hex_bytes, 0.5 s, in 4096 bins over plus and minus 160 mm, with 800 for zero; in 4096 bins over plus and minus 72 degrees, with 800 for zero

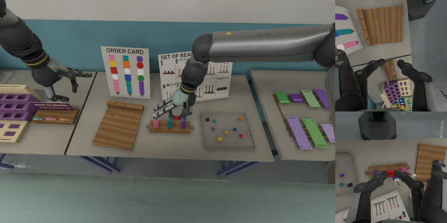R 39 557 312, -23 95 -23, -97 -22 3, 12, tips 0 -17 145, 23 92 138, 0 13 147, -23 92 138. L -362 429 336, 1 100 0, -33 0 -94, 27, tips 0 23 144, 23 -100 131, 0 -22 146, -23 -102 129. Base. Head 2 59. Camera 763, 0 86 52, 100 0 0

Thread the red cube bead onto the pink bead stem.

57EC9177F9037CC780FFF8008008008008008008008008008008008007F9803802800800800C89800800800800800800800800800800800800800800800800800
